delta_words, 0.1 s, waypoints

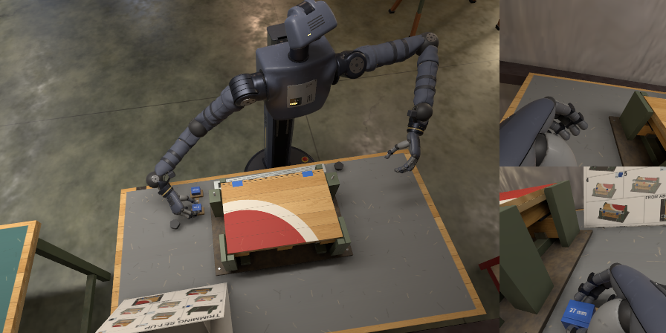R -305 1302 558, 71 69 10, 14 0 -99, 30, tips 15 24 125, 24 68 126, 6 68 126, -10 40 66, -21 39 60. L 522 1087 643, -69 67 -27, -37 -1 93, 50, tips 15 -14 124, 21 -79 125, 4 -79 125, -13 -80 121, -28 -82 110. Base. Camera 1339, -4 86 51, 100 5 0

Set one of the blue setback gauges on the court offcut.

R left 1 down 1 tipaway 0 close 17t502523493i499490497m500489495r500500498l500500498 L left 1 up 1 near 1 tipaway 1 close 1t500500500i500499500m500500500r500499500l500501500 B500500501
